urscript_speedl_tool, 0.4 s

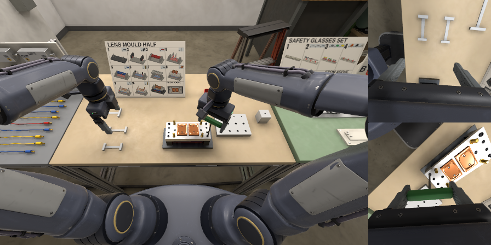R 104 472 324, 0 100 0, -83 0 56, 83. L -278 467 343, 0 100 0, 0 0 100, 106. Base. Head 0 55. Camera 655, 0 82 57, 100 0 0

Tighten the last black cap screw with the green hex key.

speedl(in_tool([-0.001, -0.001, -0.002, 0.00, 0.00, -2.19]), a=5) # right
rq_move(94) # right
speedl(in_tool([0.000, 0.000, 0.000, 0.00, 0.00, 0.00]), a=5) # left
rq_move(9) # left
set_base([0.000, 0.000, 0.000])
set_head([0.00, 0.00])
